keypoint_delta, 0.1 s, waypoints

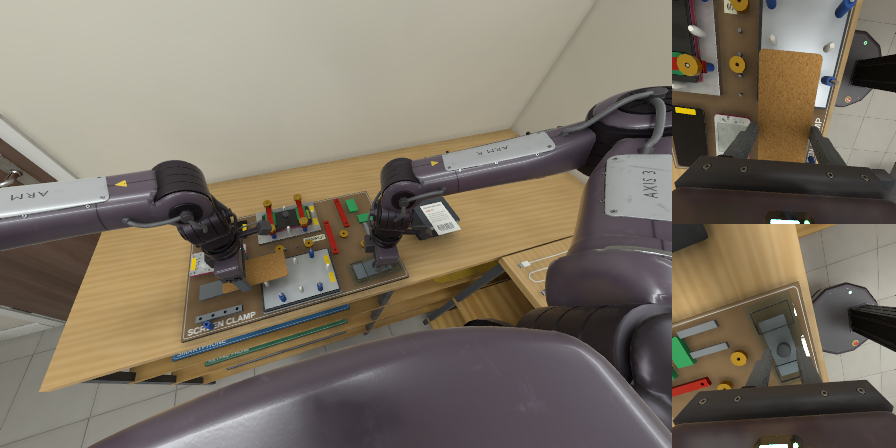R 115 563 284, 0 100 0, 7 0 -100, 34. L -227 520 232, 0 100 0, 30 0 -95, 73. Base. Camera 626, 0 81 59, 100 0 0

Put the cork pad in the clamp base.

R501500500500500501500500501 L594507514498500505500500493 B500501500
